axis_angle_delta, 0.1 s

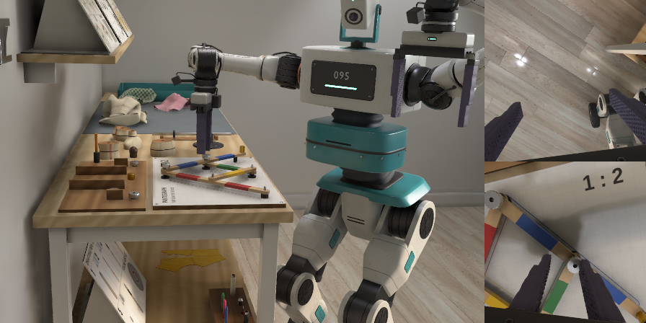R 360 -318 78, 1 0 -100, -88 -47 -1, 42. L 426 370 273, 0 0 -100, 0 -100 0, 128. Base. Camera 1542 821 452, -74 -62 -24, -65 76 3

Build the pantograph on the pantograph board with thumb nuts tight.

right position: 5.5 1.2 0.3; rotation: -0.03 -0.21 0.98 11.8
left position: 0.1 0.0 -0.1; rotation: -0.41 0.91 0.00 0.1
base: 0.0 0.0 0.0
